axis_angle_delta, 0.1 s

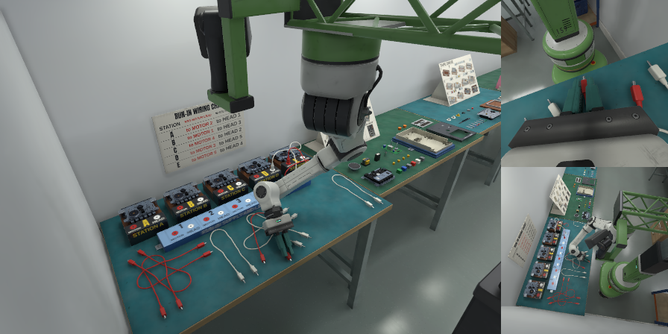R 470 2 19, -77 16 -62, 21 98 0, 12. Base. Camera -74 448 812, 73 -43 -53, -54 -84 -5

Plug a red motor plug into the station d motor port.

position: 0.0 0.0 0.3; gripper: 0.0
base: 0.0 0.0 0.0
